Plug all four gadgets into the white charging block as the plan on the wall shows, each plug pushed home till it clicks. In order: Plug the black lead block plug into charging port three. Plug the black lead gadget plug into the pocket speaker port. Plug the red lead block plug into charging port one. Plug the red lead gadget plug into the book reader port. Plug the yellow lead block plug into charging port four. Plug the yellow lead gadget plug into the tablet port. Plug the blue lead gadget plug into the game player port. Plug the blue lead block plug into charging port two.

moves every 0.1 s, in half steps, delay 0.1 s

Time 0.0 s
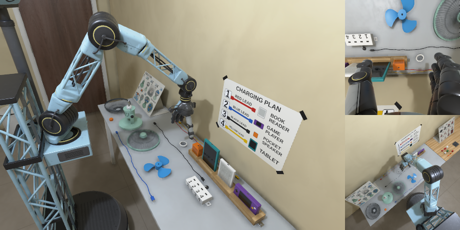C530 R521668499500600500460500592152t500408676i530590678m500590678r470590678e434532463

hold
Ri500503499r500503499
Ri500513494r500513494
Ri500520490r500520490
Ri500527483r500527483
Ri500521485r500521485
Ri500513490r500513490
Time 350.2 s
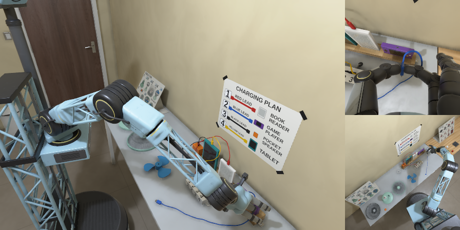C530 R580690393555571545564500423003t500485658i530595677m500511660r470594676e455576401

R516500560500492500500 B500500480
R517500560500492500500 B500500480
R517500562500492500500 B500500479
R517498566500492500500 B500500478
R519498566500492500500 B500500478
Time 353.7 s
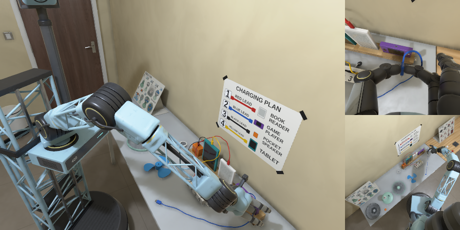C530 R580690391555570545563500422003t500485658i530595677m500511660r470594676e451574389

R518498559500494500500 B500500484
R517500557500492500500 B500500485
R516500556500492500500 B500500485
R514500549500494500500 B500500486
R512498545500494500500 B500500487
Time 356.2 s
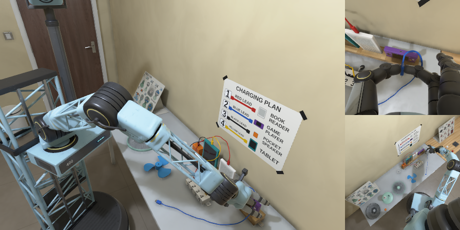C530 R582690399554571546565500424003t500485658i530595677m500511660r470594676e453573388

R489498512 B507500497
R490500515500498500500 B507500496
R489500517 B508500495
R487498520m500487492 B509500495
R487500522502498501500 B509500496
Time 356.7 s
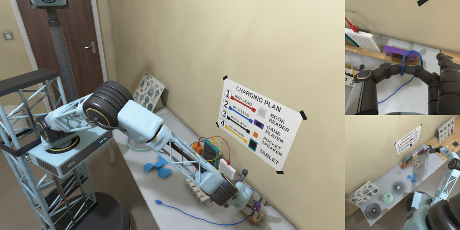C530 R582689398554571546565500424003t500485658i530595677m500511660r470594676e454571385

R486500524 B510500495
R486500524500498500500 B511500494
R486500524e497484510 B511500494
R483500530500496500500e497486510 B512500494
R483498532 B512500494
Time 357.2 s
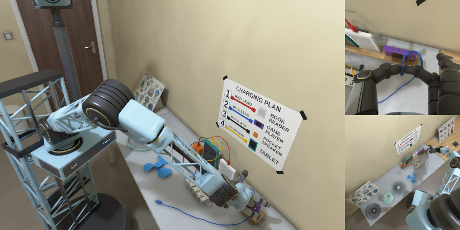C530 R582690398554570546565500424003t500485658i530595677m500511659r470594676e456567381

R482502529 B513500493
R481498531500496500500 B514500493
R480498533 B514500493
R482500536 B514500493
R481498538500496500500 B515500492
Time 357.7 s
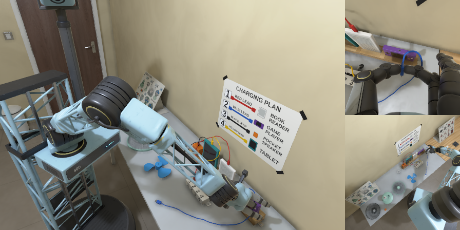C530 R582690397554570546565500424003t500485658i530595677m500511659r470594676e458564376

R479500539 B515500492
R480502537502496501500 B516500492
R476498540502496501500 B516500492
R477500538499496502500 B516500491
R477498540 B516500491
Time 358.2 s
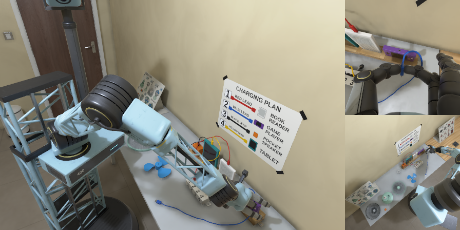C530 R582690397554570546565500424003t500485658i530595677m500511659r470594676e461561370

R478498543500496500500 B517500491
R479500541 B517500491
R479500543502496501500 B517500491
R477500545500496500500 B518500491
R477500545500496500500 B518500491
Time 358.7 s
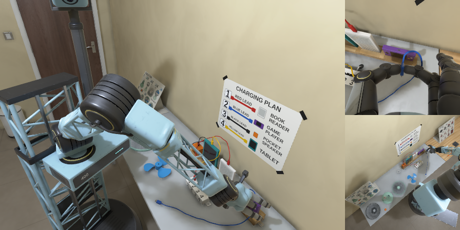C530 R582689397554571546564500423003t500485658i530595677m500511659r470594676e464558362

R476500542500496500500 B518499491
R476498544500496500500 B517499491
R476500545502496501500 B517500492
R479500550502494501500 B518500492
R478500547 B518500491
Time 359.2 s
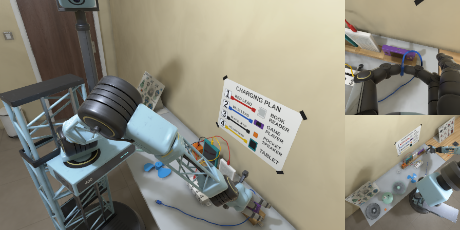C530 R582689397554570546565500424003t500485658i530595677m500511659r470594676e467556353

R476500541500496500500 B517499491
R475498540500496500500 B517499491
R476500543500496500500 B517500492
R480500546500496500500 B517500493
R480500546500496500500e498498499 B517500491
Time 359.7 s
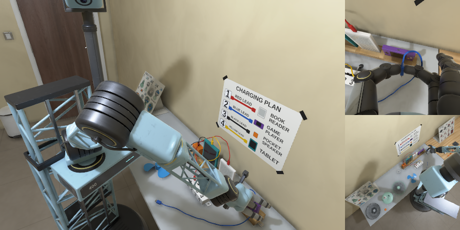C530 R582690397554571546565500424003t500485658i530595677m500511659r470594676e469556344

R477500541502496501500 B517499491
R478500540502496501500 B516500491
R479500540500496500500 B516500493
R480498544500496500500 B516500492
R479500540500496500500 B515500492
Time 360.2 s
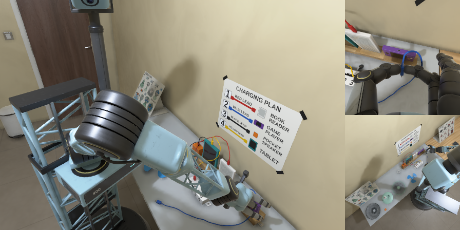C530 R582689397554571546565500424003t500485658i530595677m500511659r470594676e472557334

R480500536500496500500 B515500492
R481500536500496500500 B515500493
R483500535 B514500493
R483500537502496500500 B513500493
R482498533 B513500493
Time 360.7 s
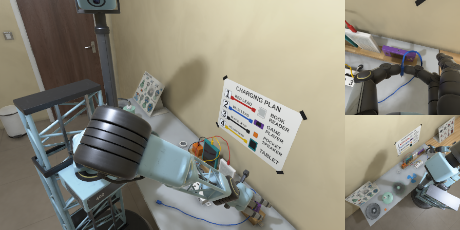C530 R583690397554571546565500424003t500485658i530595677m500511659r470594676e474560324

R485500531500498500500 B512500493
R483500529500498500500 B512500494
R485498532500496500500 B511500494
R487500530 B511500494
R486500528500498500500 B510500495
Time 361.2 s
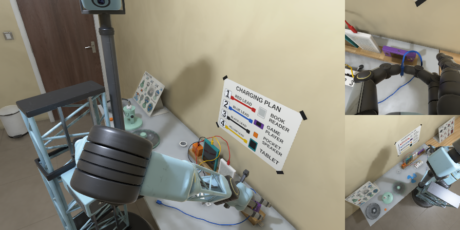C530 R583689398554571546565500424003t500485658i530595677m500511659r470594676e476564315

R487500524500498500500 B509500495
R489500524 B508500495
R489500522500498500500 B508500496
R490498519 B508500497
R492498519500498500500 B507500497
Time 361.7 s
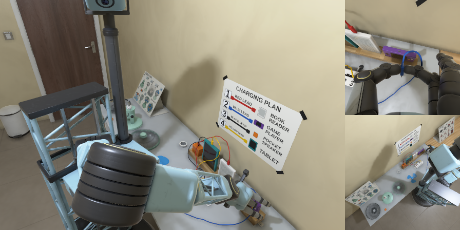C530 R583690398554571546565500424003t500485658i530595677m500511659r470594676e478567309

R493500517500498500500 B506500497
R493500515 B505500497
R494500511500498500500 B504500497
R494500511 B503500498
R496500511 B503500499
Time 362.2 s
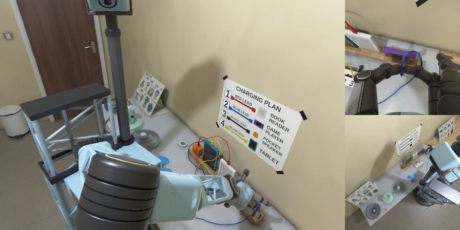C530 R583690398554571546565500424003t500485658i530595677m500511659r470594676e480568306

R499500508e499514492
R499500504500498500500e499510494 B502500499
R497498504e498504498
R499498504e502500500
Re502500500
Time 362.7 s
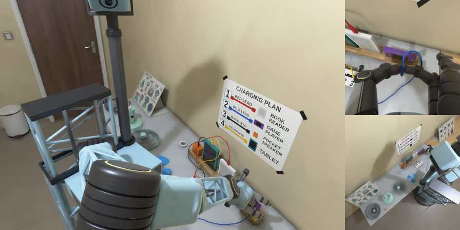C530 R583690399553571546566500425003t500485658i530595677m500511659r470594676e480570304

Re502500500
hold
hold
R500500500
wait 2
R498502502500494502500
